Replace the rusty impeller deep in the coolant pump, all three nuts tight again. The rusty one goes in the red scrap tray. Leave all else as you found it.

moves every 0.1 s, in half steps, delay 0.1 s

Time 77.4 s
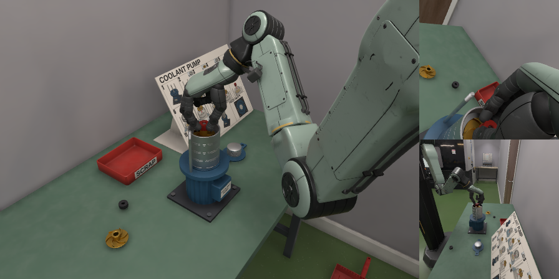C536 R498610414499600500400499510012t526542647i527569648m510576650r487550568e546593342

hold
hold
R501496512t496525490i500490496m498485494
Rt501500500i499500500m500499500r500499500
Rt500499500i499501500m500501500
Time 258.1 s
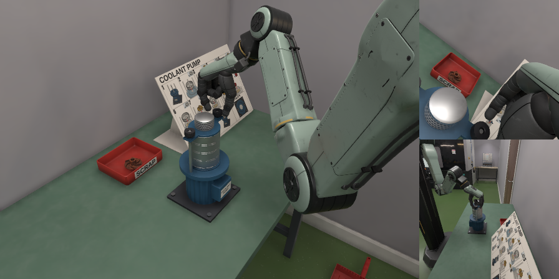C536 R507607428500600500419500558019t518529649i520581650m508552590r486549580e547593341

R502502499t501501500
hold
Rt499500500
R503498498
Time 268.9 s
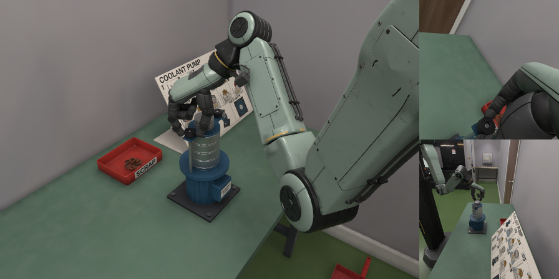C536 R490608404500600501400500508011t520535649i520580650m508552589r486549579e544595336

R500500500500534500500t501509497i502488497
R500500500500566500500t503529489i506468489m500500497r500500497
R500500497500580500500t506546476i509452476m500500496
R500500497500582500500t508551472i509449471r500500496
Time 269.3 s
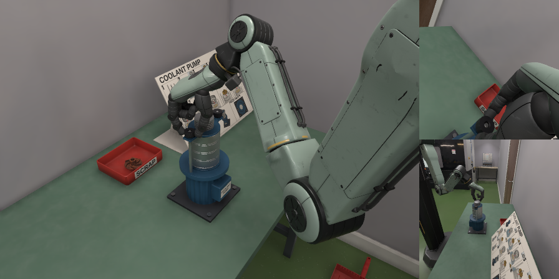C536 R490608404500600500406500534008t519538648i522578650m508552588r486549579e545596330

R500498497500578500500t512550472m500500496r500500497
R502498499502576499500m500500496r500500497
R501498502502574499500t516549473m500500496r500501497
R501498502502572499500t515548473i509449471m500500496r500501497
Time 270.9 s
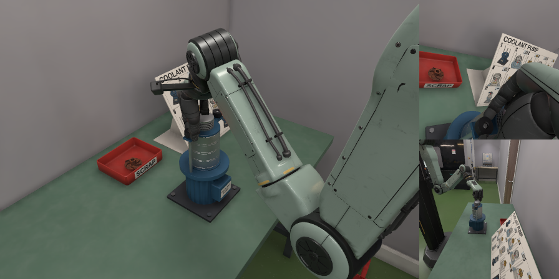C536 R490608404500600500477500597010t515536648i522579650m508552577r486550570e546598319

Rt502492500m500500506r500499505
R500500500500480500500t504492500m500500507r500499506
R500500500500450500500t504496501i499501500m500500508r500499506
R500500500498432501500t502500501i499499500m500501506r500499505
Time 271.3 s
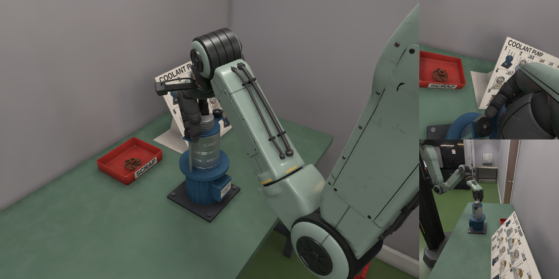C536 R490608404500600500460500592021t519528648i521585650m508552585r486549576e547598319

R500500500498426501500i499498500m499501505
R500500500500424500500
R498500501500422500500i500498500r500500501
R498500501498420501500
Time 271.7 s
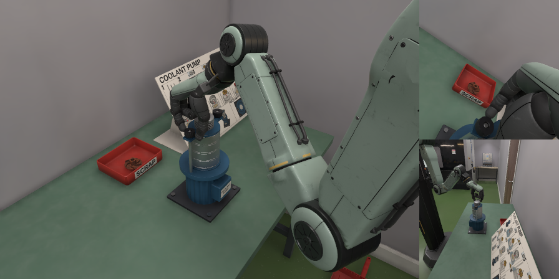C536 R490608404501600501421500561019t519530649i520584650m508552589r486548579e547598322

R501500502498418501500
R501500502498428501500
R500498500497460500500
hold
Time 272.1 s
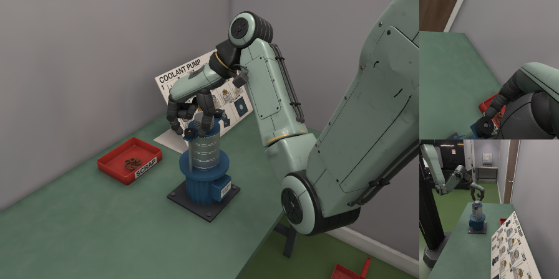C536 R490608404500600501401499510019t519530649i520583650m508553589r486548579e544595335

hold
R500500497500500500500
hold
hold
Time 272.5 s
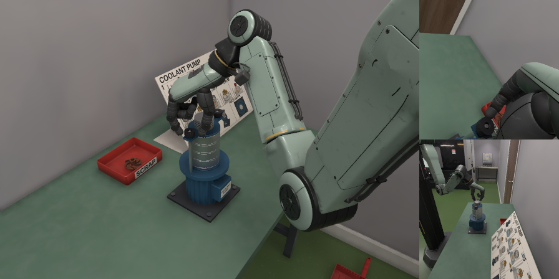C536 R490607404500600500400500508019t519530649i520583650m508553589r486548579e544595337

R500502500t500503500i500498500
R500502500t500506500i500495500
R500502500
Rt500505500i500495500
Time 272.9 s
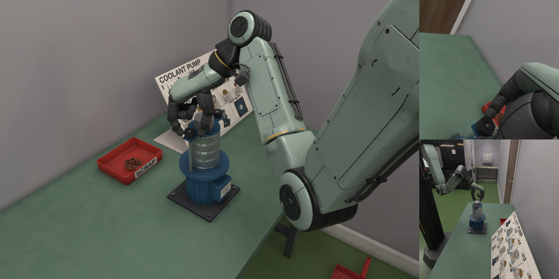C536 R490608404500600500400500508013t519534649i520580650m508553589r486548579e544595337

Rt500505500i500500499
R500500500500506500500t500505500i500501500
R500500500500530500500t501509497i502489497
R500500500500556500500t503529489i505468489m500500497r500501497
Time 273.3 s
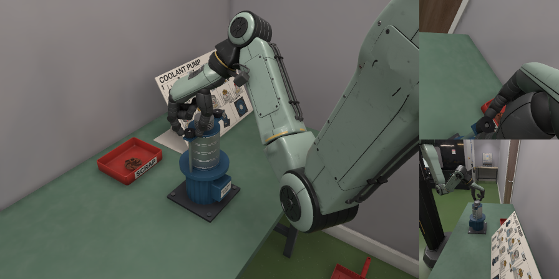C536 R490608404500600500401500513010t519537649i520580650m507553590r486548579e544595336

R500500497500568500500t507546476i510452476m500500496r500500496
R502498499502572499500t509551471i511449471
R503498500502572499500t511547475i510453475m500500496r500500497
R501498502503566500500t512550472i511449471r500500497
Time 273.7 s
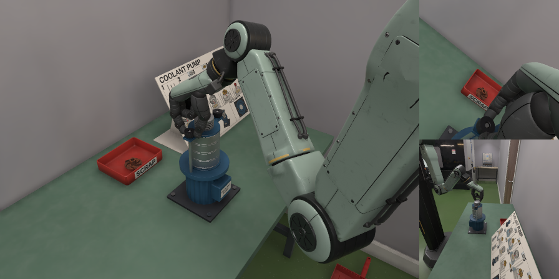C536 R490608404500600499425501566006t514541647i521577650m508553585r486548575e547598323

R500498500503540500500t513544477i509453475m500500496r500500497
Rt513539481i507458480m500500496r500501497
R500498503500502500500t514533486i506464485r500501497
Rt513531487i504467486m501500496r500501497
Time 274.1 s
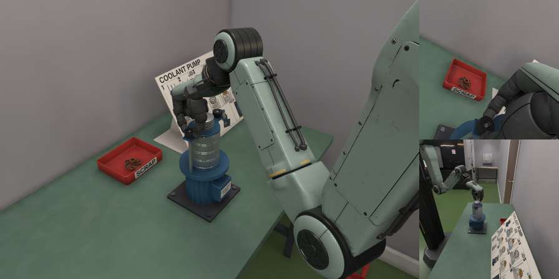C536 R490608404499600500438499578006t514539648i522576650m508553580r486549571e547598320

Rt510527490i503473490m500500498
Rt502510498i501491498m500500501r500500501
R496496495t497501500i499501500
Rt497500499i501501500
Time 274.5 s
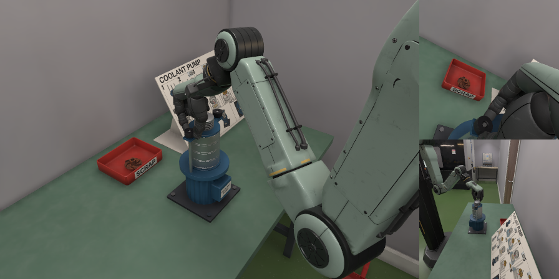C536 R490608404500600500438499579008t515538648i521578650m508553580r486550571e547598320

R499498498t499500499i501501500
Rt500500499
Rt500498500i500502500
Rt502492500i499507499m500500503r500499503
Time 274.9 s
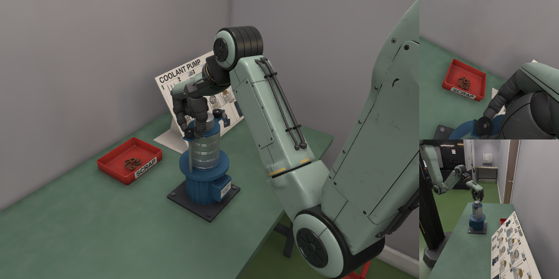C536 R490607404500600500438500578011t513537648i522580650m508553580r486550571e547598320

R500498500t505486500i498512499m500499506r500499505
R500486500t505487501i498513500m500500507r500499506
R500472500t504488501i499512501m500500505r500500505
R500458500t502491501i499509501m500500503
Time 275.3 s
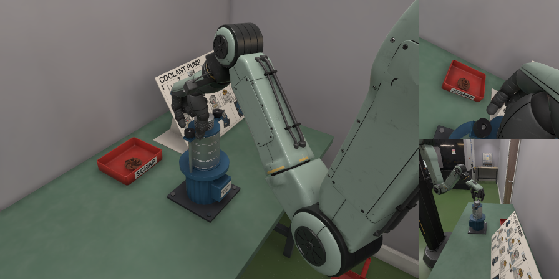C536 R490604404500600500438499578032t518522648i520594650m508553587r486548578e546598322

R499446498499496498500i499504500m500500502r500500502
R493436491499488498500i499500500
R487436480500480500500t500499500i500498500
R478450469500478500500i500498500
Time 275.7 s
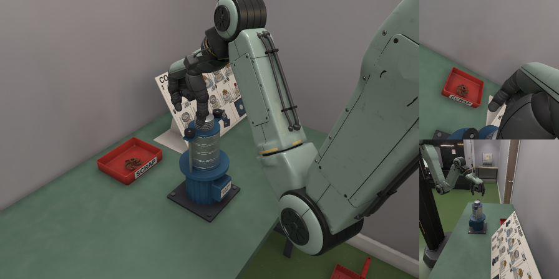C536 R489591402500600501432499573040t519516649i519597650m508553589r486548579e542596330

R473468463499476498500i500498500
R474484464499476498500
R480494472498478501500
R489498486498488501500
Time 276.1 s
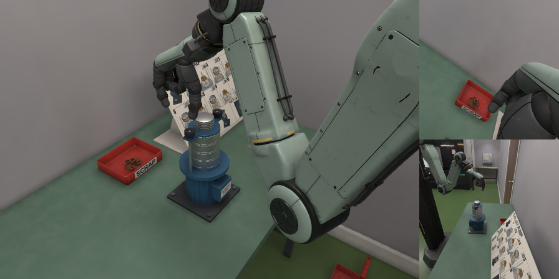C536 R484587395500600501421500561039t519516649i519596650m508553589r486548579e539595332

R498500497
hold
hold
hold
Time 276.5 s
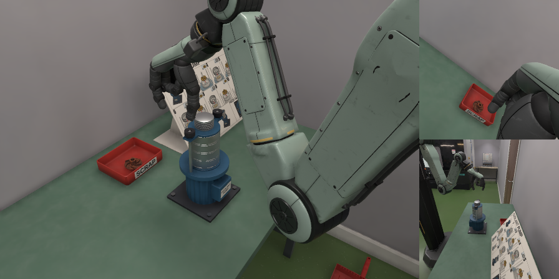C536 R483587394500600500419500559039t519516649i519595650m508553589r486548579e539595333

hold
hold
hold
hold
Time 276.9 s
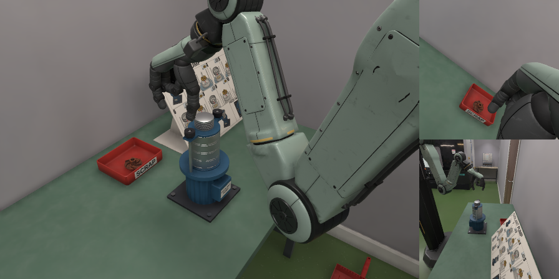C536 R483587394500600500419500559039t519516649i519595650m508553589r486548579e539595333

hold
hold
hold
hold
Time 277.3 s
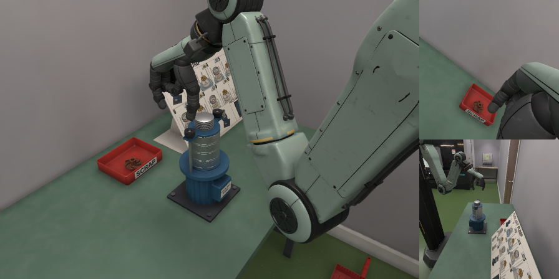C536 R483587394500600500419500559039t519516649i519595650m508553589r486548579e539595333

done
